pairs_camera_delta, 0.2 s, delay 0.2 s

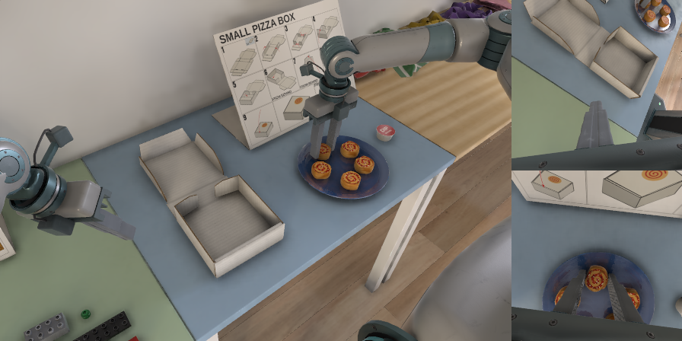R 174 -56 983, -1 71 71, 82 -40 41, 43. L -231 109 675, 37 43 82, 92 -7 -38, 0. Base. Camera 1421, 1 -70 -71

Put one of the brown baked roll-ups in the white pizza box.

R: position x=-5 y=-18 z=-23 rotation rx=-0.1 ry=+0.2 rz=-0.2 grip=-1 | L: grip=+1 | base forward=+0 left=+0 turn_left=+0.0
